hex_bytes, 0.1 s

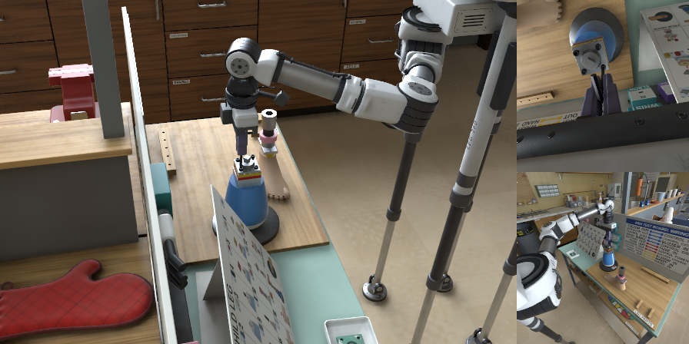R -16 798 1101, -1 100 1, 22 1 -98, 4. Base. Camera 1865, 2 62 79, 100 -3 0

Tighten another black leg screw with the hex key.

8008008007FE80455AFF8800800800
